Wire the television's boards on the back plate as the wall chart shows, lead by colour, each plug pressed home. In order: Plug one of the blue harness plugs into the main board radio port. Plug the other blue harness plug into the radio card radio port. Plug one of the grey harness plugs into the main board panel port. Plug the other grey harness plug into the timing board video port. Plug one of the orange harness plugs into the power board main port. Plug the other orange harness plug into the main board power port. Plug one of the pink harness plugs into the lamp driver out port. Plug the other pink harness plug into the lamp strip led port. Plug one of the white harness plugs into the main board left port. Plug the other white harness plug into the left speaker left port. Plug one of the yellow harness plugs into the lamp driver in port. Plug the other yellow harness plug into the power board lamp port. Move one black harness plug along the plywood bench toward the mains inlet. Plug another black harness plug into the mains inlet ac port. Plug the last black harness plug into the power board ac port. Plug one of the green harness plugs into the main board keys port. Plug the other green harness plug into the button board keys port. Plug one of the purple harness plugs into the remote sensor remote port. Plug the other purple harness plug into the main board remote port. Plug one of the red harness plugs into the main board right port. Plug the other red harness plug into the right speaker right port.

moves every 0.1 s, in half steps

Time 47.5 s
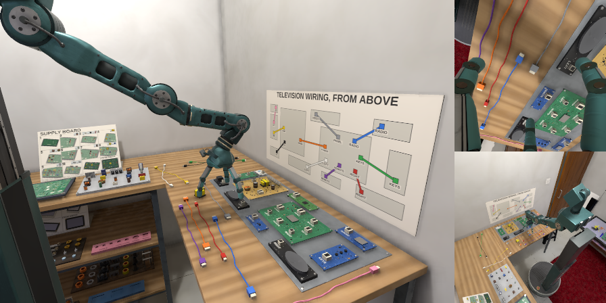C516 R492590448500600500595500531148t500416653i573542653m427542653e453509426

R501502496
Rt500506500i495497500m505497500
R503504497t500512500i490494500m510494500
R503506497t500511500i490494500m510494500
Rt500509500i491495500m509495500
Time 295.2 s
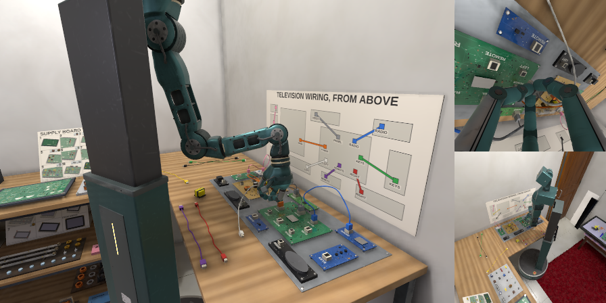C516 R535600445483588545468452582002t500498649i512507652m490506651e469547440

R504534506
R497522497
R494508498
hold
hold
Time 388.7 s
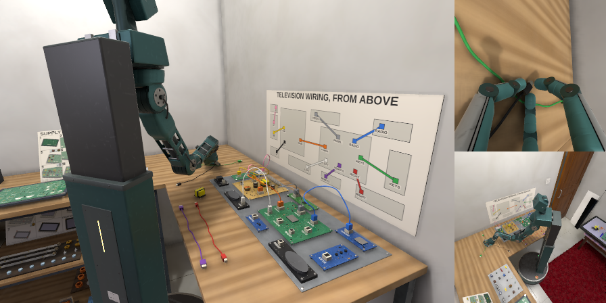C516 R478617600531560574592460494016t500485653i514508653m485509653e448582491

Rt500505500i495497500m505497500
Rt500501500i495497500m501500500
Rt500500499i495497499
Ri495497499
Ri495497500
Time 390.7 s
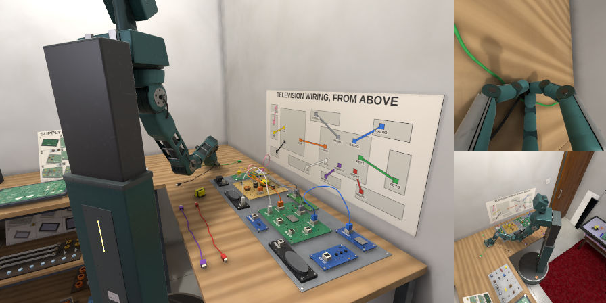C516 R478617600531560574592460494006t500488651i507504649m488507652e448582491

Ri496498499
hold
hold
hold
hold
R497492497e515468533
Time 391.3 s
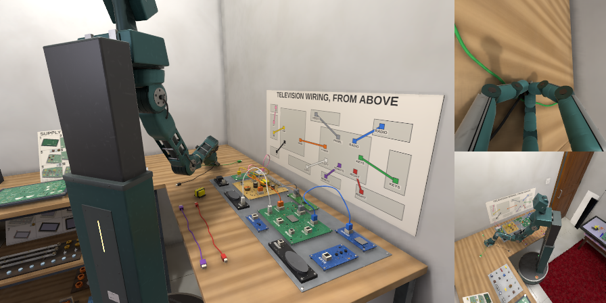C516 R478617600531560574592460494004t500488651i504503649m488507652e448582491

R497480497e515456533
R499464497e515440533
R497452497e515432533
R497442497e515430535
R497444497e515432535
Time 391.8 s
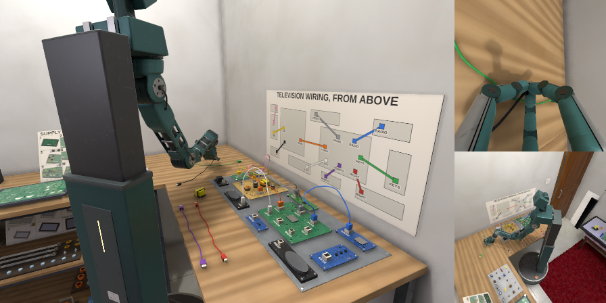C516 R478607600531560574592460494004t500488651i504503649m488507652e448573491

R497452497e515432535
R497458497e515432533
R497460497e515432533
R497456497e515432535
R497454497e517432536
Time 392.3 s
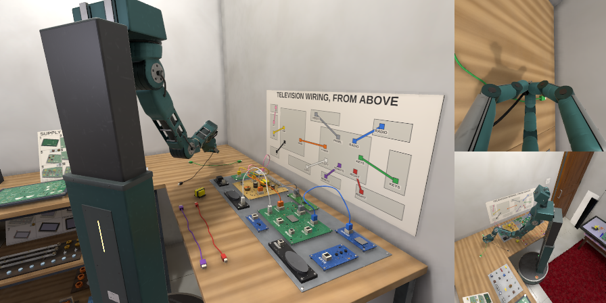C516 R478595600531560574592460494004t500488651i504503649m488507652e447562491

R498456495e517432536
R498458495e517432536
R497460497e517432536
R497468497e517432536
R497482497e517444536
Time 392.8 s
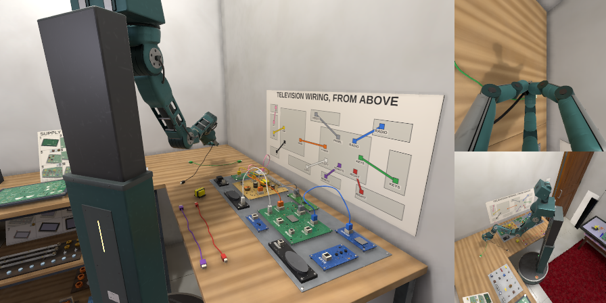C516 R478585600531560574592460494004t500488651i504503649m488507652e447551491

hold
hold
hold
hold
R495496496
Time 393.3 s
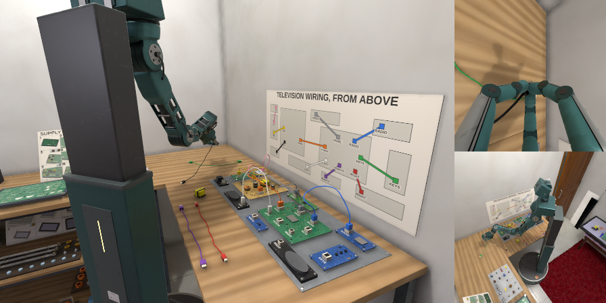C516 R478585600531560574592460494004t500488651i504503649m488507652e447549491

R491484490497502501500
R484470486494504500500
R478454479489508500500
R471440470487512502500
R465420462489520502500
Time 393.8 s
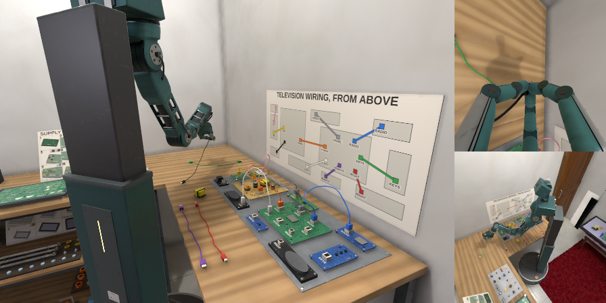C516 R473574595535566566591461491004t500488651i504503649m488507652e445550491

R462406458490528503500
R459396461496532505500
R460390468504532508500
R461386477511530510500
R463386484519528513500
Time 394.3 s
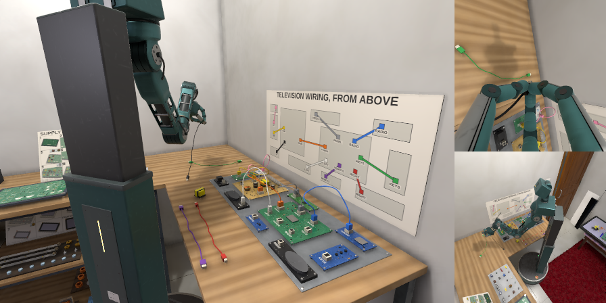C516 R464547587547568557588468466004t500488651i504503649m488507652e440548495

R467394490522528516500
R472410490522528521500
R479442488514526524500
R488476487507526528500
R495512483500530534500
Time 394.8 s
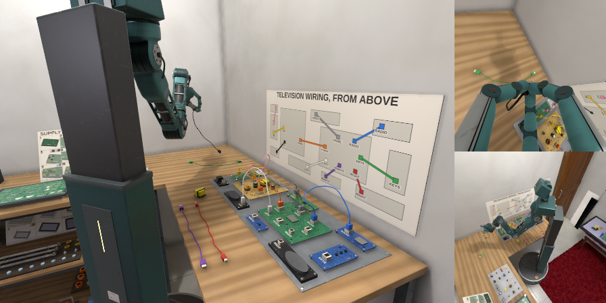C516 R459531584546571554581492442004t500488651i504503649m488507652e438544502

R503534480498534542500
R511556476495538547500
R515570471495540549500
R519584466493542549500
R522590463493542549500
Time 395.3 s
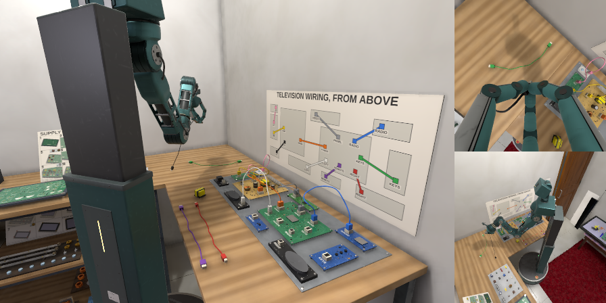C516 R463549577527589536554517417004t500488651i504503649m488507652e441548495

R528596457493542549500
R532598452494542547500
R538598444495540543500
R540596436496540539500
R546590427499540538500
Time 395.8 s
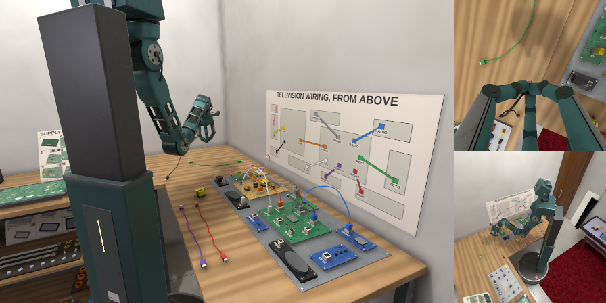C516 R472574564501597526511526404004t500488651i504503649m488507652e444556478

R547584419501542537500
R549574413504542536500
R548570409507544534500
R548564405509546533500
R545560399511548534500
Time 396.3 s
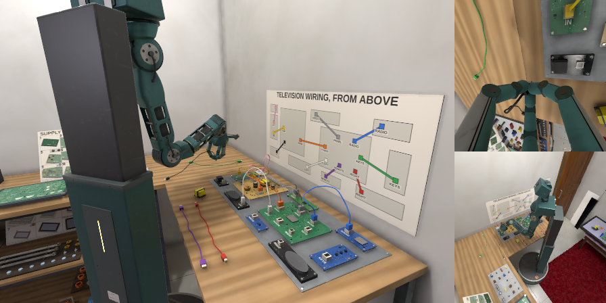C516 R484592542482592535465527411004t500488651i504503649m488507652e439560460

R543554401512548530500
R536548407514546526500
R527540427512536519500
R517534449509526512500
R508534473502512505500
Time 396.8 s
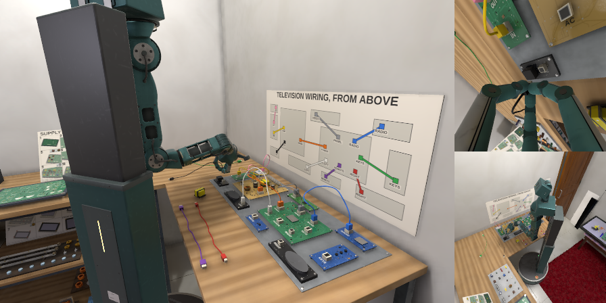C516 R491602524479583551433526430004t500488651i504503649m488507652e429561451

R502534488499504502500
R501532496
R499528496
R499518496
hold
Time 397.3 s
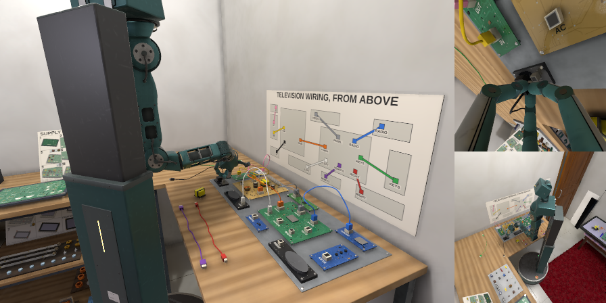C516 R492608524479583551433526430004t500488651i504503649m488507652e429561451

hold
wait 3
R500502494
R502502494
hold
hold
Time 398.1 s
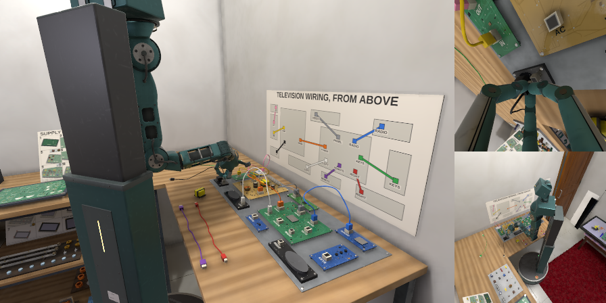C516 R492608524479583551433526430004t500488651i504503649m488507652e430561451

hold
R498504495496498499500
R498506495494496498500
hold
hold
hold
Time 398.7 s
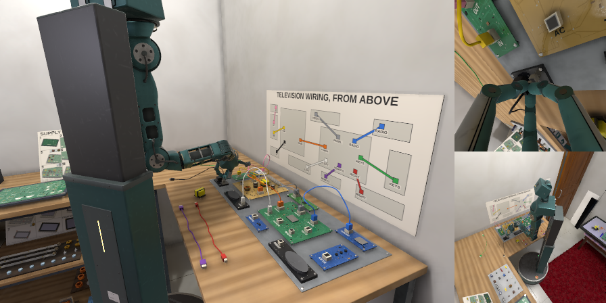C516 R492609524479585548435524428004t500488651i504503649m488507652e430561451

R496502494501502496500
R496502494502504494500
R495500496
R497498497
hold
